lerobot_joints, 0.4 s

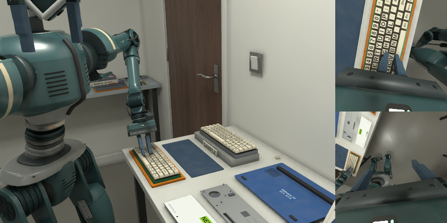R joints 161 49 -121 101 -43 108 -133, 330 -254 552, 0 0 -100, 0 -100 0, 110. L joints 65 102 -134 137 -165 23 -153, 171 308 46, 29 -28 -91, -70 -71 0, 16. Torso joints 474. Base. Camera 751 -693 599, -41 86 -32, 91 41 -6
{"right_j1.pos": 161.0, "right_j2.pos": 48.8, "right_j3.pos": -120.9, "right_j4.pos": 101.0, "right_j5.pos": -42.8, "right_j6.pos": 108.4, "right_j7.pos": -132.6, "right_grip.pos": 100, "left_j1.pos": 64.8, "left_j2.pos": 102.3, "left_j3.pos": -134.4, "left_j4.pos": 137.0, "left_j5.pos": -165.1, "left_j6.pos": 22.9, "left_j7.pos": -152.8, "left_grip.pos": 15, "t1.pos": 473.8, "forward.pos": 0.0, "left.pos": 0.0, "turn_left.pos": 0.0}

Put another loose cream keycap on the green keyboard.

{"right_j1.pos": 161.0, "right_j2.pos": 48.8, "right_j3.pos": -120.9, "right_j4.pos": 101.0, "right_j5.pos": -42.8, "right_j6.pos": 108.4, "right_j7.pos": -132.6, "right_grip.pos": 100, "left_j1.pos": 63.9, "left_j2.pos": 102.2, "left_j3.pos": -133.1, "left_j4.pos": 136.8, "left_j5.pos": -163.3, "left_j6.pos": 22.6, "left_j7.pos": -154.0, "left_grip.pos": 24, "t1.pos": 473.8, "forward.pos": 0.1, "left.pos": 0.0, "turn_left.pos": 0.0}
